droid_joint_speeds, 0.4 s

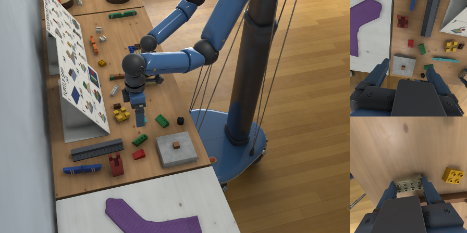R joints -30 4 71 0 -75 -56, 393 -35 20, 0 0 -100, 100 -7 0, 62. L joints 22 23 90 0 -112 -22, 527 394 262, 0 0 -100, 0 -100 0, 94. Torso joints 817. Base. Camera 664 1343 1258, -19 -66 -73, -96 26 2

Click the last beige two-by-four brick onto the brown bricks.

[0.06, -0.14, 0.58, 0.00, -0.44, -0.06, 0.44, 0.00, 0.00, 0.00, 0.00, 0.00, 0.00, 0.00, 0.000, 0.000, 0.000, 0.000]
